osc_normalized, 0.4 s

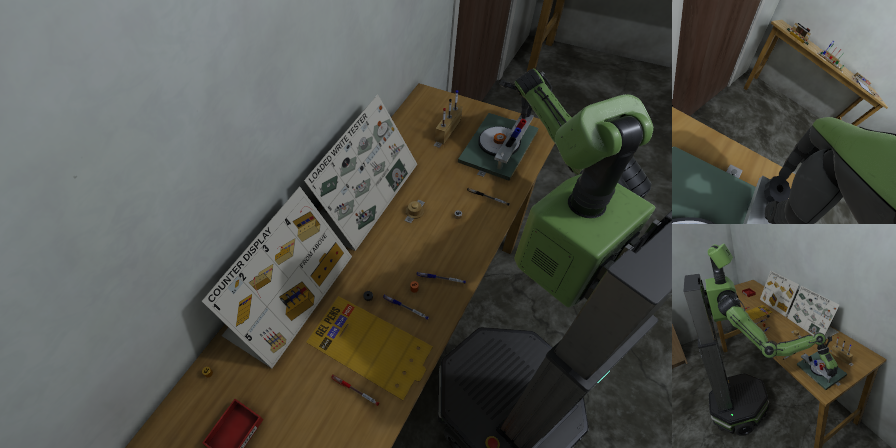R 549 -554 98, 0 0 -100, 23 -97 0, 18, tips 16 22 124, 16 66 126, 7 45 69, -10 41 61. Base. Camera -174 675 1294, 53 -29 -80, -60 -79 -11

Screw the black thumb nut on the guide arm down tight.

[0.000, 0.000, 0.000, 0.000, 0.000, 0.000, 0.82, -0.103, 0.055, 0.001, 0.103, -0.055, 0.001, 0.000, 0.000, 0.000, 0.000, 0.000, 0.000, 0.000, 0.000, 0.000]
